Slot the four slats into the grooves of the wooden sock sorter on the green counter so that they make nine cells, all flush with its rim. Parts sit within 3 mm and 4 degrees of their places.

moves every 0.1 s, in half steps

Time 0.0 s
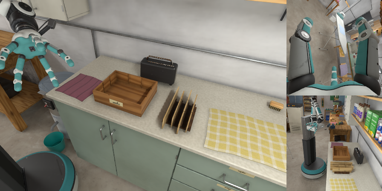C541 R423569354548538421414500448158t500410647i585472647m553573647r447573647l415472647e311484396

R500500498
B500498501
B501493503
R500498498 B503486505
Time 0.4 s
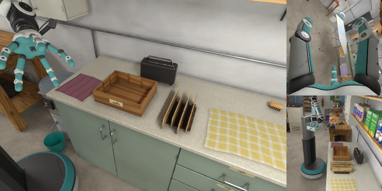C541 R424569354548538421415500448158t500410647i585472647m553573647r447573647l415472647e312484395

R502500496 B505479507
B507472510
B508466513
B509460515
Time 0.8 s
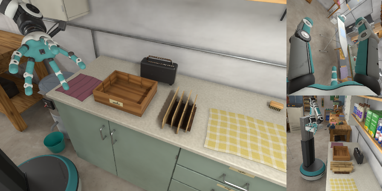C541 R435569350551538423417500445158t500410647i585472647m553573647r447573647l415472647e321484388

B511454517
B512449519
B513445520
B514441522
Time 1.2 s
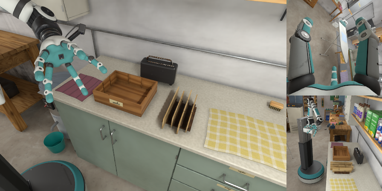C541 R454569343555538426420500440158t500410647i585472647m553573647r447573647l415472647e337484375

B515437523
B516434525
B517431526
B517430526
